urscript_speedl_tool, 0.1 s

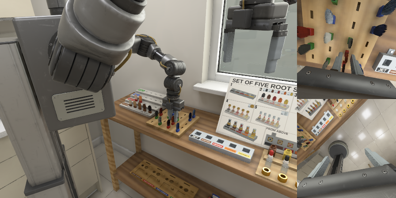R 226 113 436, 0 100 0, 38 0 -92, 110. L 105 528 889, -1 100 0, 76 1 -65, 25. Base. Camera 584, -2 41 91, 100 6 0

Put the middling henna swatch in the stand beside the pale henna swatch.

speedl(in_tool([0.000, 0.000, 0.000, 0.00, 0.00, 0.00]), a=5) # right
rq_move(0) # right
speedl(in_tool([0.001, -0.001, 0.038, 0.00, 0.00, 0.00]), a=5) # left
rq_move(198) # left
set_base([0.000, 0.000, 0.00])
